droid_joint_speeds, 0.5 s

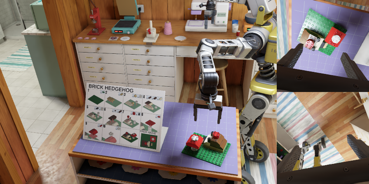R joints 108 50 -97 87 -79 97 -144, 488 -285 230, 0 0 -100, 0 -100 0, 110. L joints 119 57 76 62 71 88 -12, 47 738 201, 0 0 -100, 95 33 0, 90. Torso joints 442. Base. Camera -332 1689 1019, 52 -66 -55, -81 -58 -8

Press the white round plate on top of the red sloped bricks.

done
